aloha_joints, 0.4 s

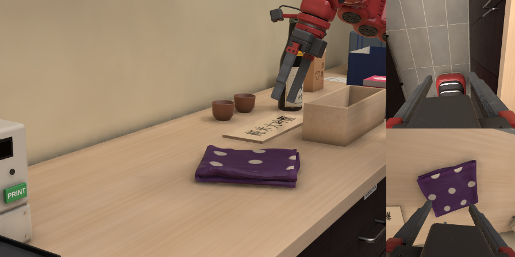R joints 52 8 31 36 76 -38 -92, 399 -475 163, 24 -24 -94, 97 5 23, 80. L joints 10 34 -21 -2 7 -30 33, 659 -49 202, 0 0 -100, 0 -100 0, 80. Torso joints 806. Camera 1584 57 407, -82 -52 -24, -54 84 1
[0.166, 0.586, -0.375, -0.040, 0.125, -0.516, 0.572, 1.00, 0.901, 0.138, 0.539, 0.622, 1.334, -0.657, -1.603, 1.00, 0.806]

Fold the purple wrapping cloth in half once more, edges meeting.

[0.165, 0.586, -0.374, -0.040, 0.125, -0.517, 0.572, 1.00, 0.937, 0.149, 0.547, 0.625, 1.325, -0.654, -1.321, 1.00, 0.805]
